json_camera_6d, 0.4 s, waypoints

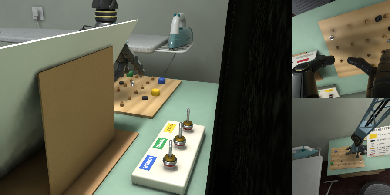R -113 -45 842, -1 94 33, 59 -26 77, 34, tips 0 -30 158, 30 123 159, 0 27 160, -30 125 157. Camera 1077, 2 -94 -34
{"arm": {"position": [-0.113, -0.045, 0.842], "rotation": [-0.809, -0.207, 0.550, 0.588, -0.262, 0.766], "gripper": 0.034, "thumb": [0.000, -0.030, 0.158], "index": [0.030, 0.123, 0.159], "middle": [0.000, 0.027, 0.160], "ring": [-0.030, 0.125, 0.157]}}

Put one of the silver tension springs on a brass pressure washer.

{"arm": {"position": [-0.173, -0.026, 0.853], "rotation": [-0.808, -0.214, 0.550, 0.589, -0.256, 0.766], "gripper": 0.034, "thumb": [0.000, -0.030, 0.158], "index": [0.030, 0.125, 0.156], "middle": [0.000, 0.027, 0.160], "ring": [-0.030, 0.125, 0.157]}}
